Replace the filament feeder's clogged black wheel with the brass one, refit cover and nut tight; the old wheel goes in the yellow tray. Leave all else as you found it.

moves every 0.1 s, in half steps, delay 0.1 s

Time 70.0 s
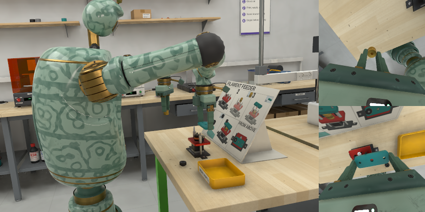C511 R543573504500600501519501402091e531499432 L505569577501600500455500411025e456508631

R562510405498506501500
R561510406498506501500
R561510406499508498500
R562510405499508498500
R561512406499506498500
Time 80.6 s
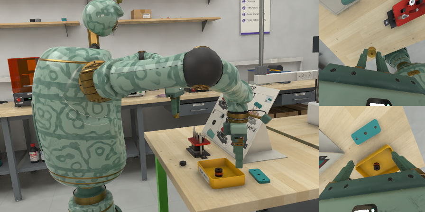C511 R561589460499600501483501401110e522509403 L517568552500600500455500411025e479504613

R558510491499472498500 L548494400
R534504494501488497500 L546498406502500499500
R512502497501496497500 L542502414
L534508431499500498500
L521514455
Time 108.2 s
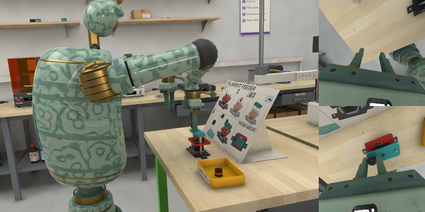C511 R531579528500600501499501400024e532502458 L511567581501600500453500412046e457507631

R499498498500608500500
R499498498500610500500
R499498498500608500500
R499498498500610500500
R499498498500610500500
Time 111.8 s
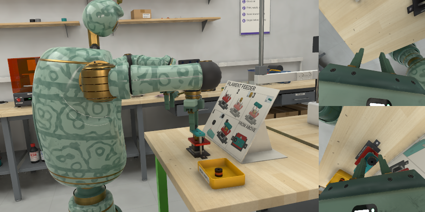C511 R531579528500600500532500595036e533517455 L511567580501600500453500412046e457507631

R498498501500392500500
R500498500500392500500
R499500498500392500500
R499498498500390500500e499488503
R499498498500390500500
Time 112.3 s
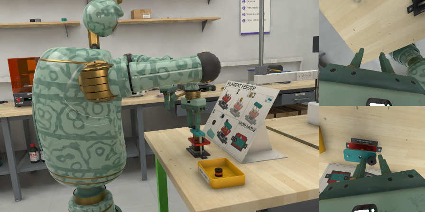C511 R531579528500600500436500577036e533511456 L510567580501600500453500412046e457507631

R500498500500390500500
R500498500500392500500
R500498500500392500500
R500500500498392501500
R500498500498392501500
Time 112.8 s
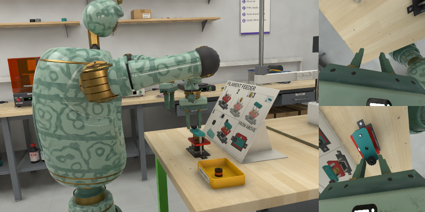C511 R531579528500600501401500484036e533507457 L510567580501600500453500412046e457507631

R499498498500390500500
R497498499500390500500
R500498500500390500500
R500500500500392500500
R499500498500390500500
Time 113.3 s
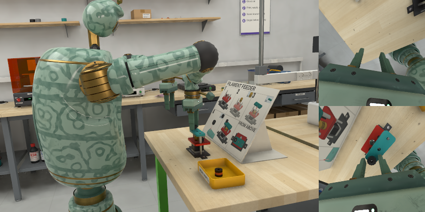C511 R531579528500600500462500407036e532503458 L510567580501600500453500412046e457507631

R499498498500392500500
R498498501500398500500
R498500501498436501500
R499500498498478501500
hold
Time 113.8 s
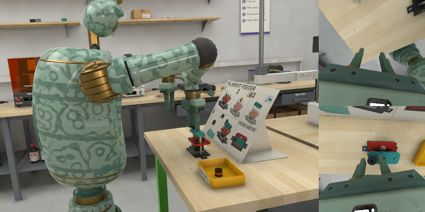C511 R531579528499600500548501412036e531500459 L510567580501600500453500412046e457507631

R500498500500502500464
R500498500
hold
hold
hold
hold
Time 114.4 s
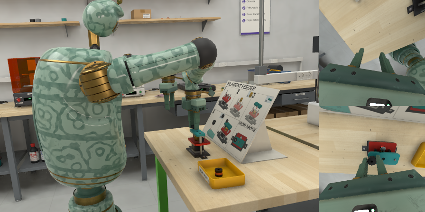C511 R531579528499600500549501413024e531500459 L510567580501600500453500412046e457507631

R499498498500544500500
R499498498500590500500
R499498498500608500500
R499498498500608500500
R499498498500608500500
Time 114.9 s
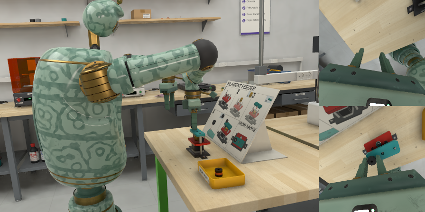C511 R531579528499600500488500401024e531502458 L510567581501600500453500412046e457507631

R499498498500610500500
R499498498500612500500e504518495
R499498498500610500500
R499498498500608500500
R499498498500608500500
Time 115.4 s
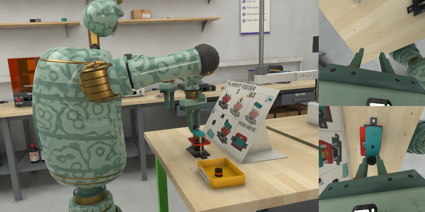C511 R531579528499600500405499469024e532506457 L511567581501600500453500412046e457507631

R499498498500608500500
R497498499500612500500
R497498499500610500500
R497498499500608500500
R497498499500608500500
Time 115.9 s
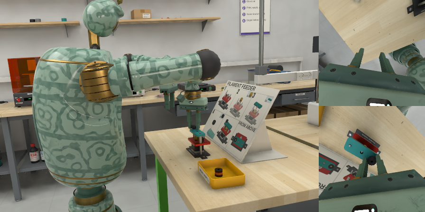C511 R531579528499600500424499565024e533510456 L511567580501600500453500412046e457507631

R497498499500608500500
R497500499500610500500
R497500499500610500500
R497500499500608500500e501528497
R497500499500608500500
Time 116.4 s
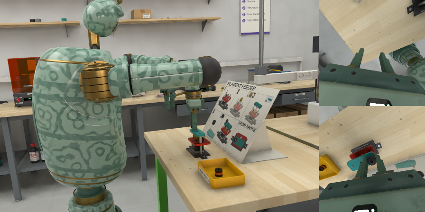C511 R531579528499600501507499600024e533514455 L511567580501600500453500412046e457507631

R497500499500610500500
R497500499500610500500
R497500499500608500500
R497500499500608500500
R497500499500610500500
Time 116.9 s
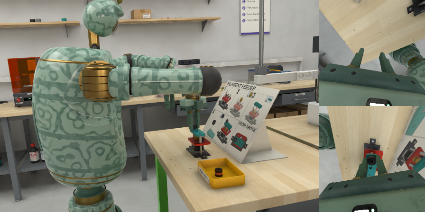C511 R531579528500600500589500546024e533521455 L511567580501600500453500412046e457507631

R497500499500602500512
R497500499500564500500
R497500499500522500500
hold
hold
